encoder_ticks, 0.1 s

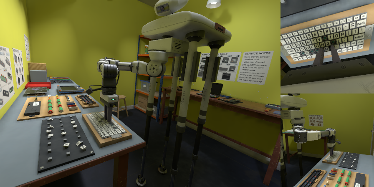R joints 59 90 -95 136 -94 87 -103, 572 51 30, 0 0 -100, -1 -100 0, 24. Torso joints 609. Base. Camera 803 602 284, -59 -78 -21, -81 59 8
2720,3066,968,3592,979,3037,878,24,609,0,0,2048

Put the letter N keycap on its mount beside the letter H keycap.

2727,3080,967,3594,983,3049,873,24,609,0,0,2048
